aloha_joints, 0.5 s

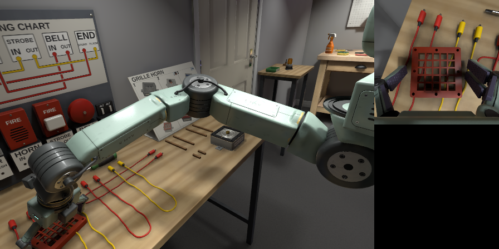R joints -18 106 -100 84 -102 73 77, 627 557 17, 42 23 -87, 48 -88 0, 118. Torso joints 614. Base. Camera 131 483 449, 73 -52 -44, -60 -80 -6
[-0.314, 1.842, -1.749, 1.463, -1.775, 1.282, 1.343, 0.98, 0.614, 0.000, 0.000, 0.000]

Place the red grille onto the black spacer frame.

[-0.320, 1.844, -1.751, 1.457, -1.774, 1.290, 1.347, 0.65, 0.614, 0.000, 0.000, 0.000]
